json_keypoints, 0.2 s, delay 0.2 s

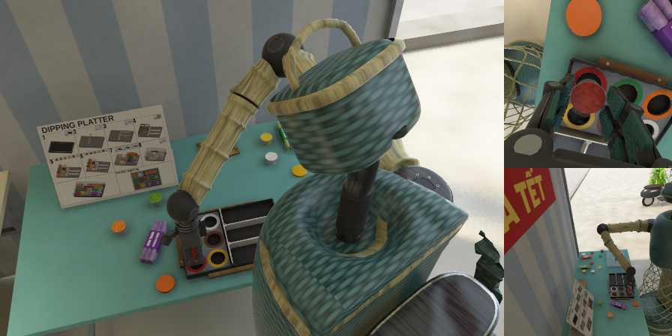R 505 97 884, 0 0 -100, 92 -39 0, 47. Base. Camera -192 350 2039, 55 -38 -74, -60 -80 -3
{"arm": {"points": [504.8, 97.0, 1004.2, 474.3, 109.7, 884.1, 535.8, 83.8, 884.3]}, "base": [0.0, 0.0, 0.000]}

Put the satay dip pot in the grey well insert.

{"arm": {"points": [505.7, 96.1, 967.0, 476.7, 109.8, 847.0, 535.9, 84.9, 847.0]}, "base": [0.1, 0.0, 0.000]}
